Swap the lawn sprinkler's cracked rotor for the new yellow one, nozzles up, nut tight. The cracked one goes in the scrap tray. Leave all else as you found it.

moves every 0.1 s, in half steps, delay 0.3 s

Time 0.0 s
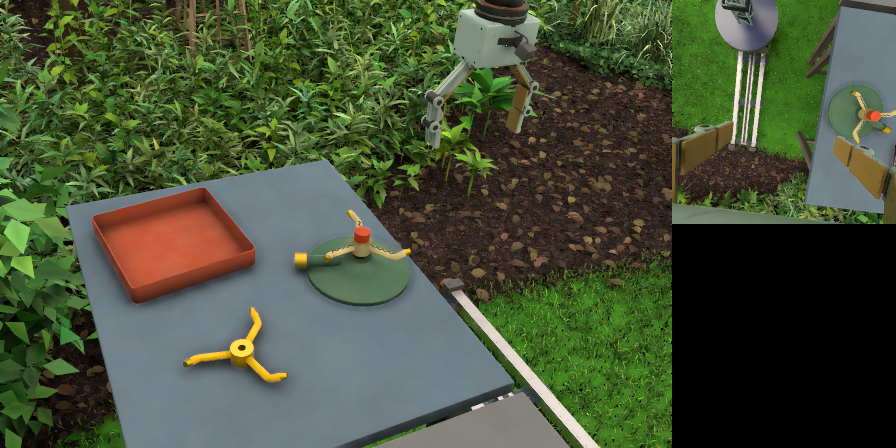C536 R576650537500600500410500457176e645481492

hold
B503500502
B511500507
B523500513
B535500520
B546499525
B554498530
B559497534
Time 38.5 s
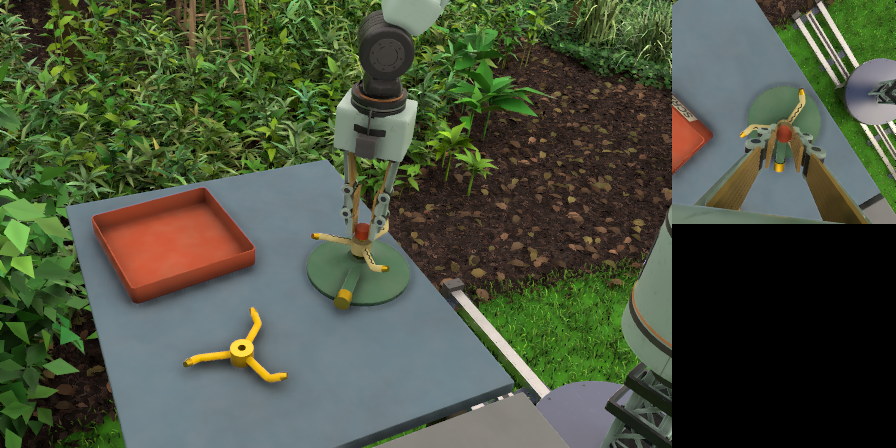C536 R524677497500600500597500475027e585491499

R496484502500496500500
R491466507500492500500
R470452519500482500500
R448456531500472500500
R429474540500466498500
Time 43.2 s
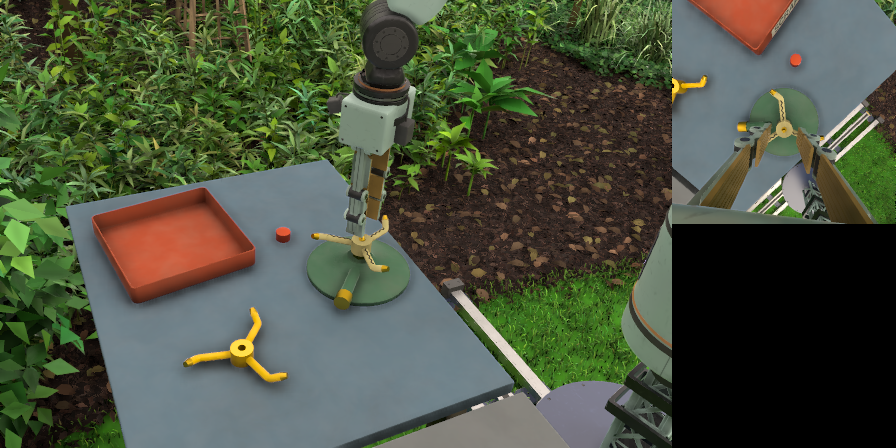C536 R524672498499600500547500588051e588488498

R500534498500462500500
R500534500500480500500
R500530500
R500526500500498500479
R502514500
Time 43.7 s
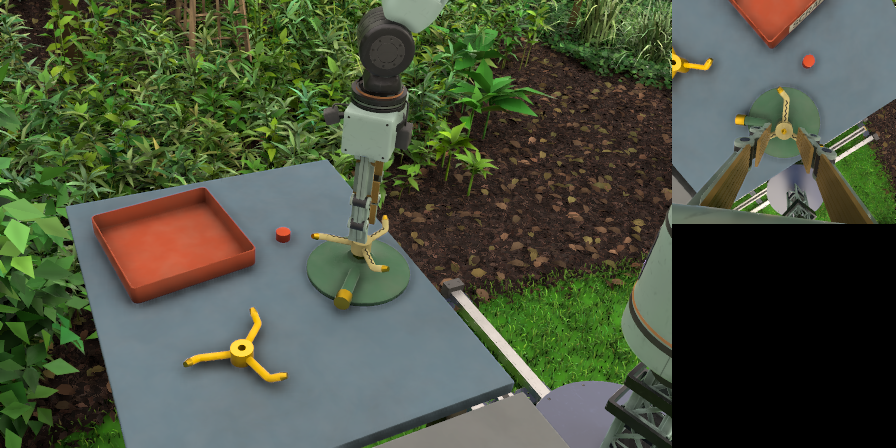C536 R523677498500600500527500596051e585491498

hold
hold
R500500500
hold
R500500500500500500493
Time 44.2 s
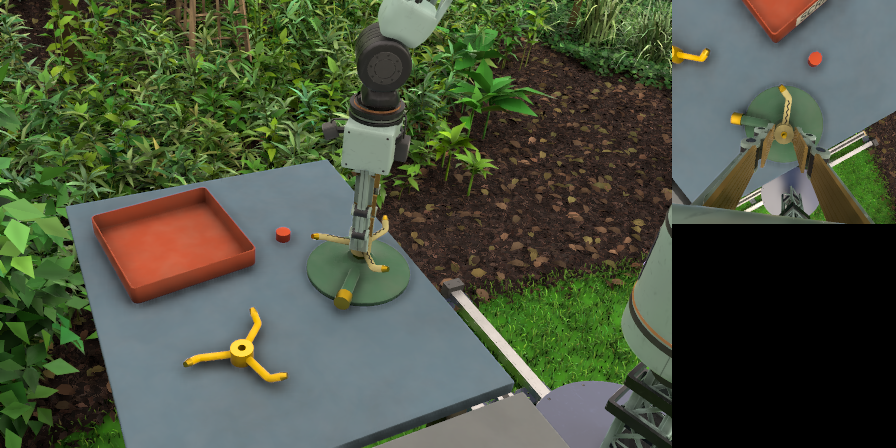C536 R524682498500600500524500597037e582494498

R500500500500500500504
hold
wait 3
R500478500
R500456500
R500436500500502500500
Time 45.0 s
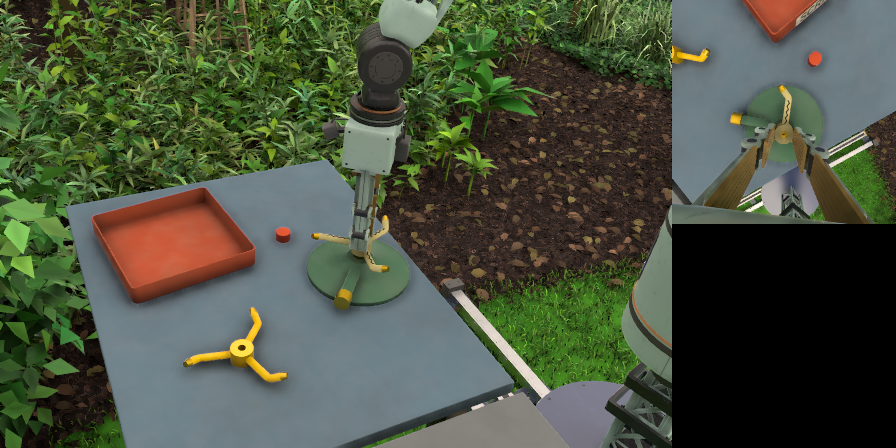C536 R524682498500600500524500597036e582494498

R494432501
R468428503500506498500
R436432506500508498500
R408462508500510498500
R391492512500510500500
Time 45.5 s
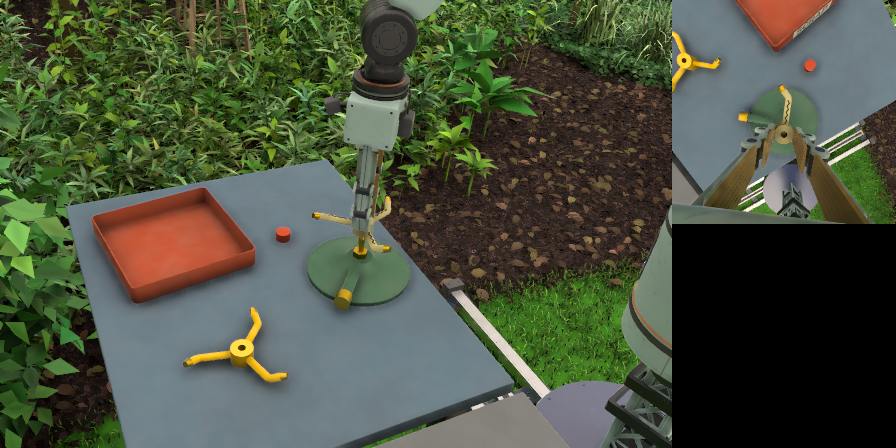C536 R523668498499600500525500597036e589487499

R381510512500510502500
R381512512500508504500
R380510510501508506500
R380510510501510506500
R380510510501510506500
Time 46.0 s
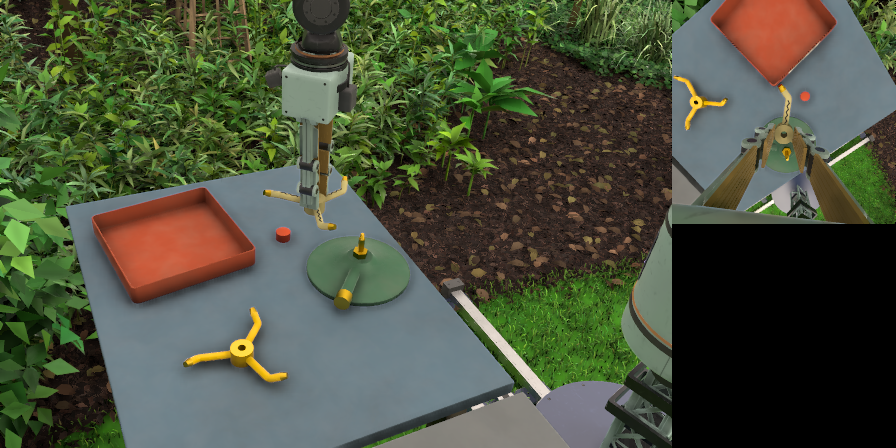C536 R497662500502600500533499594036e583494500

R380510510501510506500
R380510510501510506500
R380512510501510506500
R382512510501508506500
R385516512501508506500
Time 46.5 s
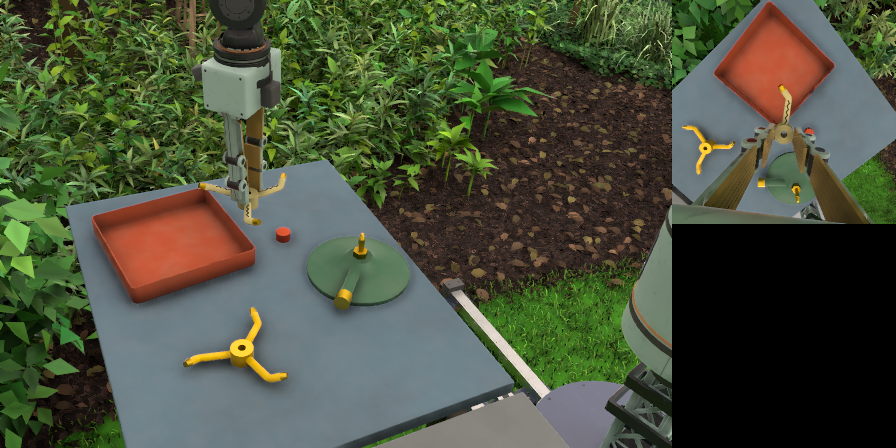C536 R467663503502600500541499591036e566513502

R397538511501510506500
R415562509501510506500
R448570505501508506500
R478560502501506506500
R494536501
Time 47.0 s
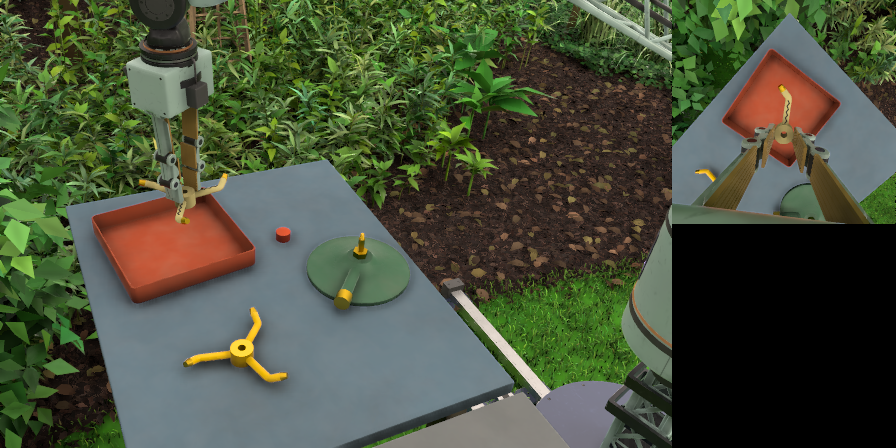C536 R439668506502600500549499587036e549540503

R500516500
hold
hold
R484520497
R470540497
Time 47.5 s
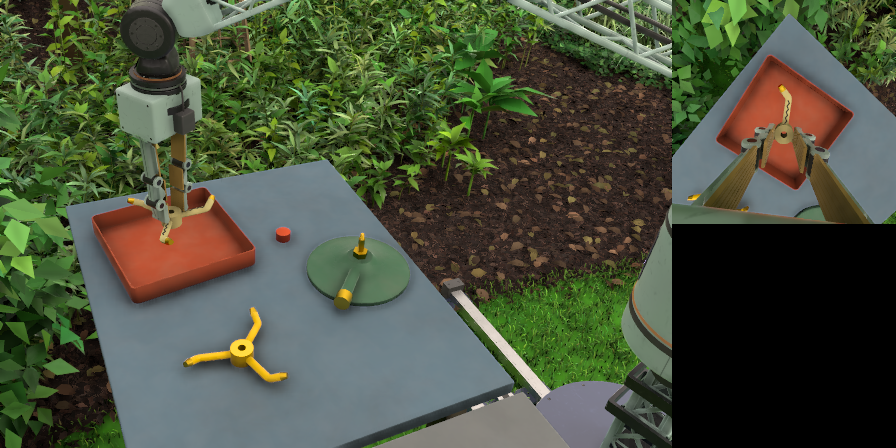C536 R434679506500600500552500586036e544552504

R474562496
R490566499
R498552500
R500536500500502502516
R500514500
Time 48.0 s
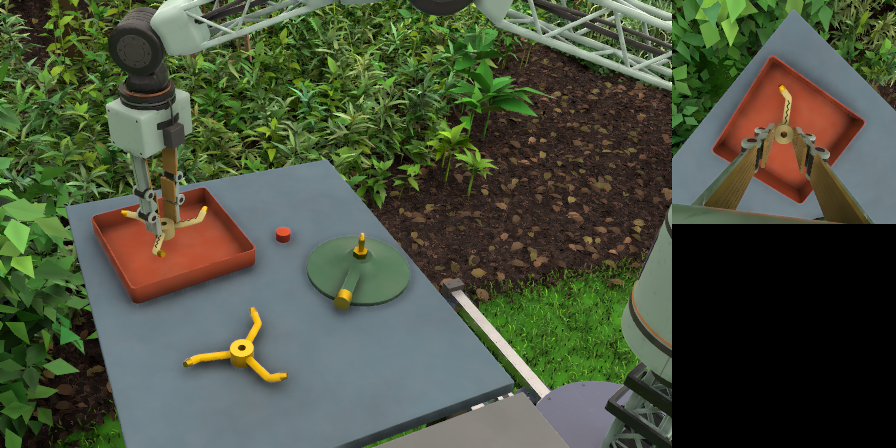C536 R430686505501600500552499586036e541562503

hold
hold
hold
hold
R500474500
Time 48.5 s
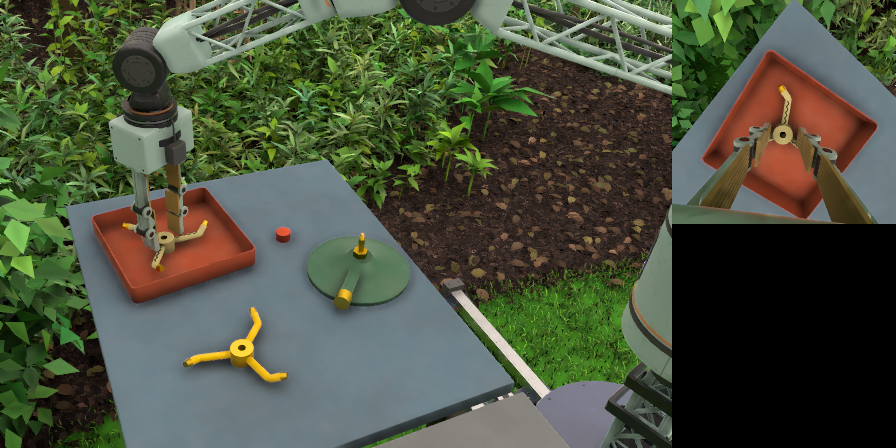C536 R430693505500600500552500585052e540566503

R502446498500502500500
R511418485500504500500
R521418468500506500500
R537440445500508500500
R551468423500508498500
R559492413500508498500
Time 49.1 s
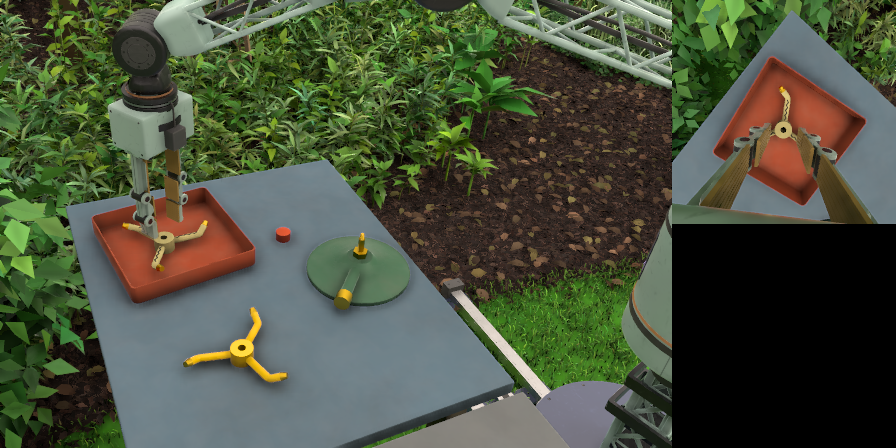C536 R430684505500600500554500584052e542559503

R560498410500508498500
R561498412500508498500
R558500411500508496500
R559500413500508496500
R559498413498508498500
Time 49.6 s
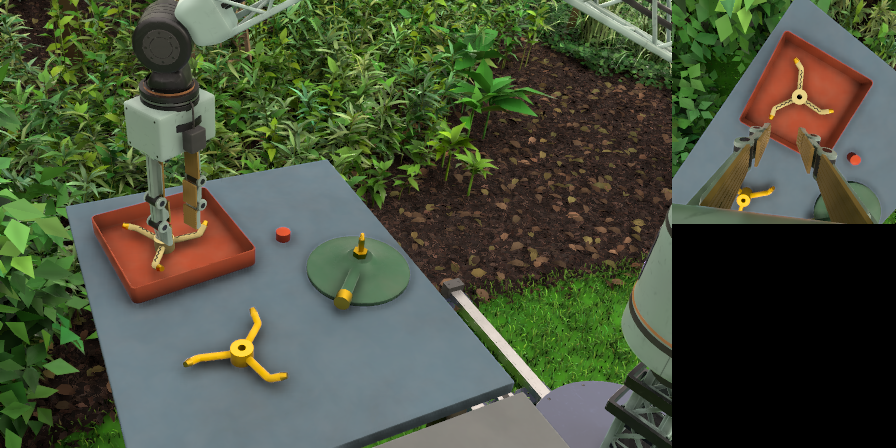C536 R443676486498600500560501580052e550539492

R561498412498508498500
R561500412498508496500
R558500411500508496500
R559504413500508496500
R553516419498508498500
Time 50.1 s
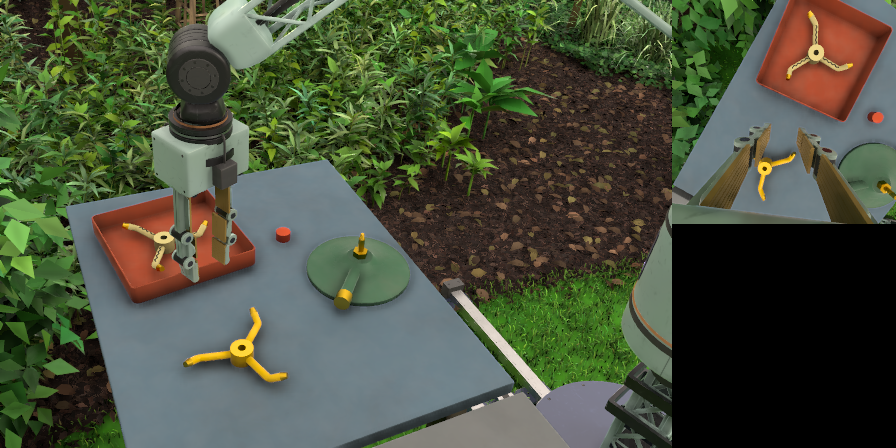C536 R457675465498600500565501576052e558527478

R546532430498508498500
R530544455498508498500
R516544479
R504528496498502498500
hold
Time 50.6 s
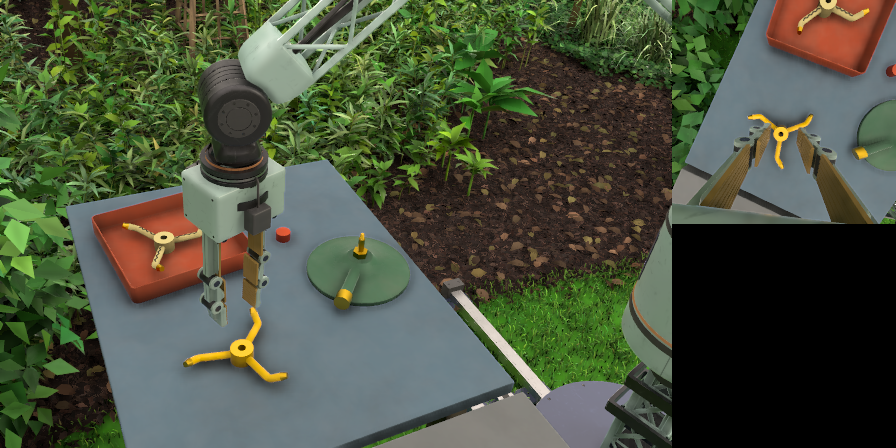C536 R473679441499600501571500570052e564522465

hold
hold
R498526500
R498546498
R498554498
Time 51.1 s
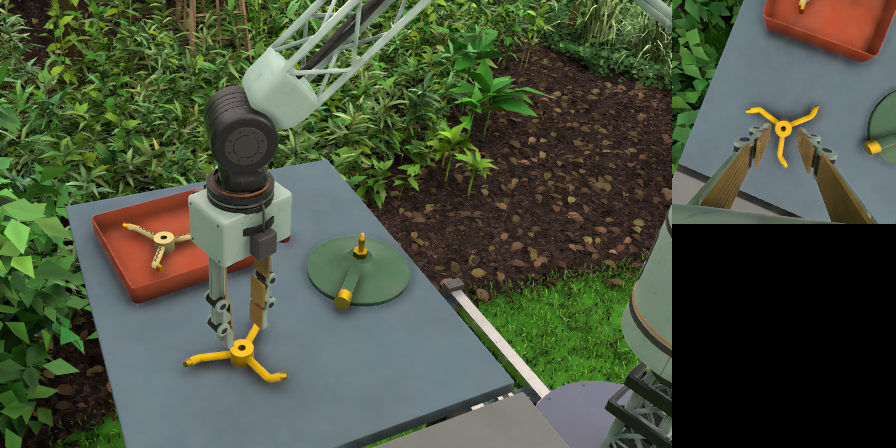C536 R475685438500600500573500569052e563525463

R500536498
R500518500
hold
hold
R500502500500500500478
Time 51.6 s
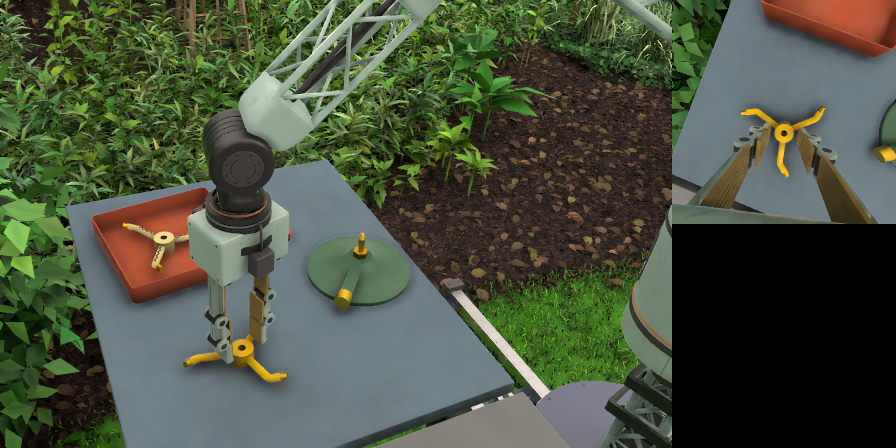C536 R475693438500600500573500569052e560530462

hold
hold
R500500500
hold
hold
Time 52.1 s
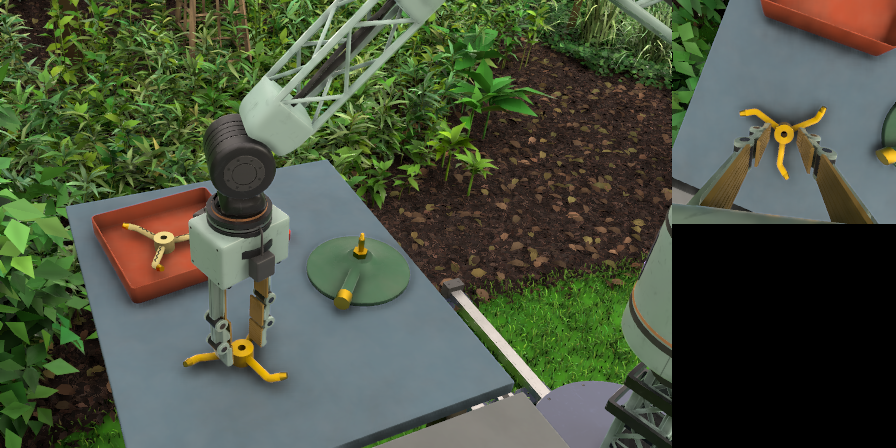C536 R475694438500600500573500569052e560531462

hold
R500500500500500500495
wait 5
R500476500
R500450500
R502416500
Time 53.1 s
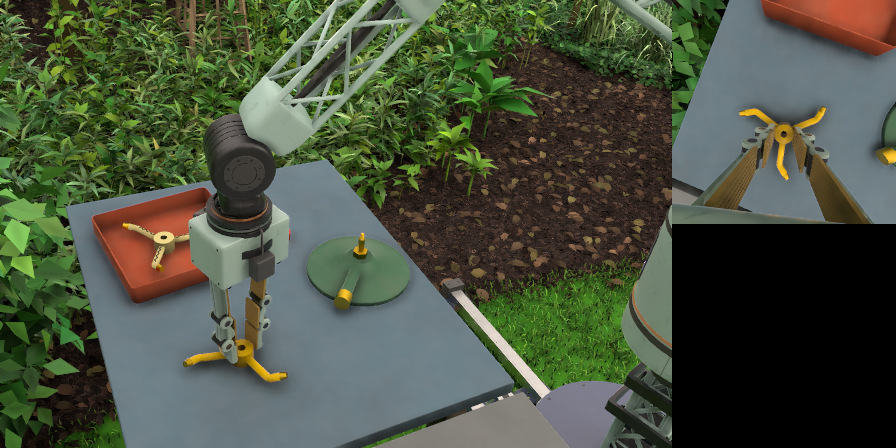C536 R475694438500600500573500569035e560531462

R502402502
R513396515
R525404532500498498500
R545432556
R561460575500498498500
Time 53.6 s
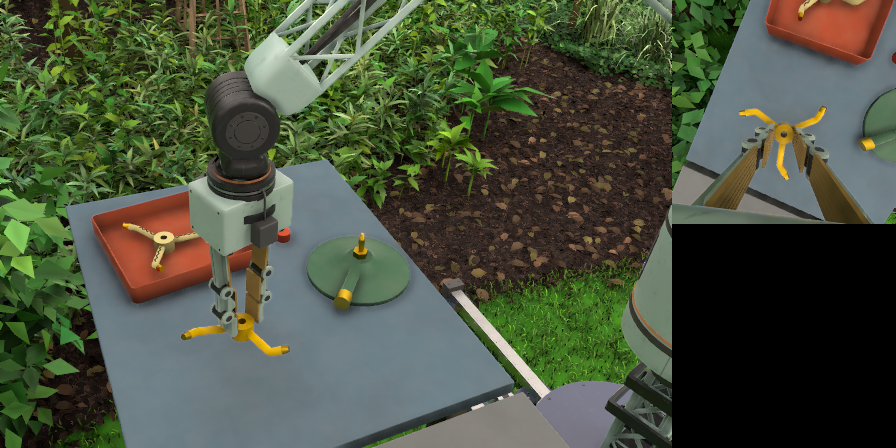C536 R475677438499600500573501569035e565522463

R568486586
R572496588502498496500
R572502588
R572500586
R570498586
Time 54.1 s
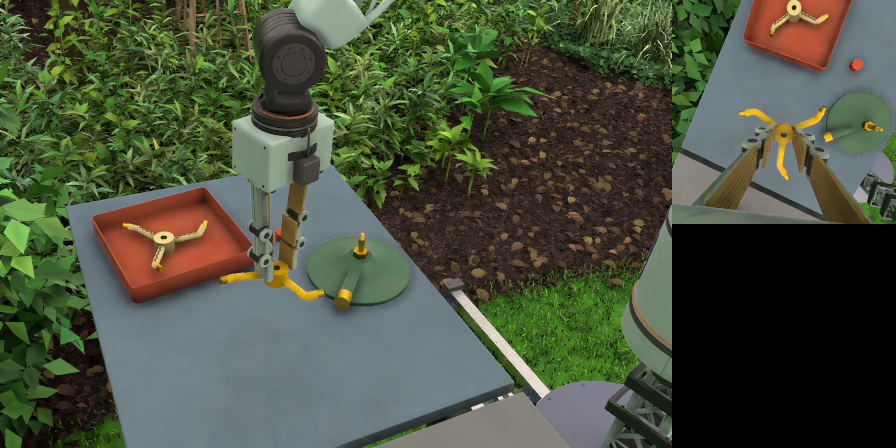C536 R489664455498600499572502570035e577503473

R570500588502498496500
R572502588
R570502588
R568508584504498498500
R563516579
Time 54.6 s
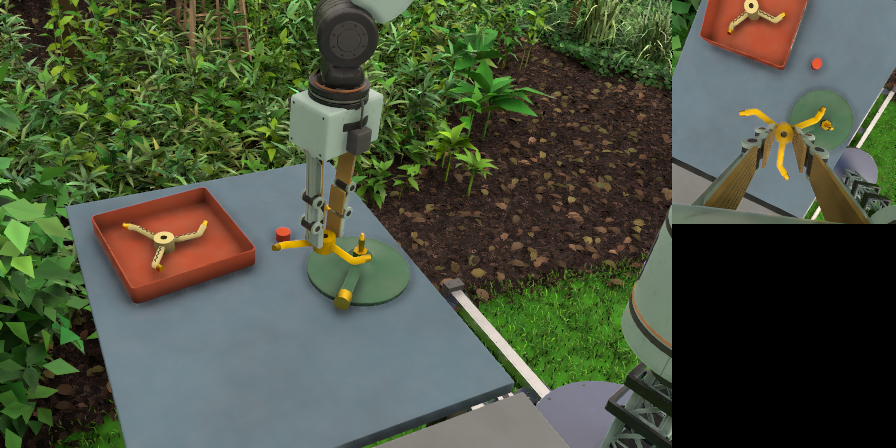C536 R508664478499600499571502571035e586492486

R547526556
R527532534
R511524513
hold
R500500500
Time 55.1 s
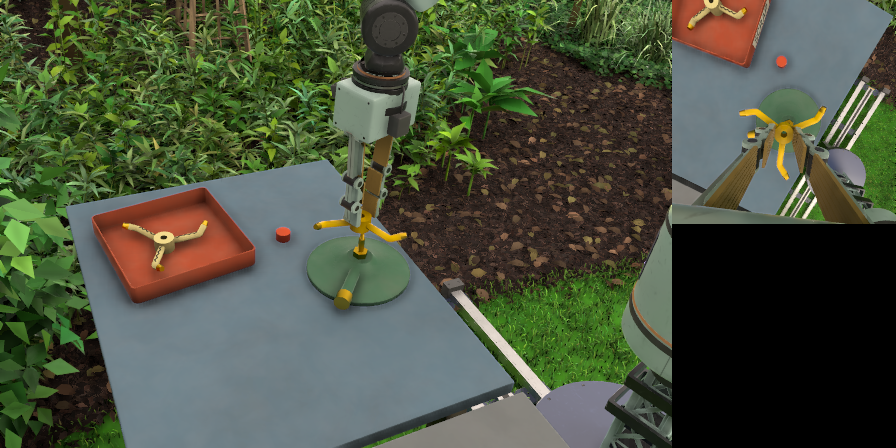C536 R523668497498600499570502571035e591486498

hold
R500504500
R500514500
R500524500502500502500
R500526500
